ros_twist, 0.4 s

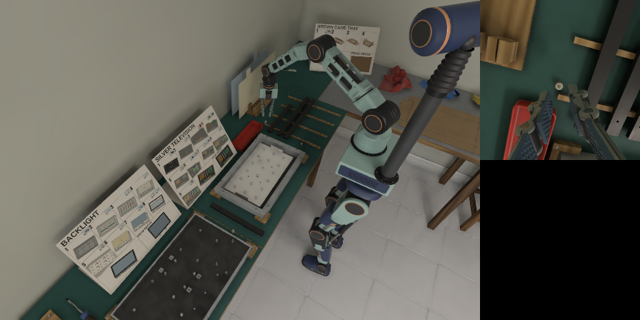R 601 -169 66, -1 1 -100, -86 -50 1, 24. Base. Camera 15 1049 1226, 34 -55 -76, -84 -54 0

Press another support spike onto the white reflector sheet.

twist: {linear: {x: 0.001, y: -0.003, z: -0.038}, angular: {x: 0.00, y: 0.00, z: 0.00}}
gripper: {position: 0.024}
cmd_vel: {linear: {x: 0.000, y: 0.000}, angular: {z: 0.000}}
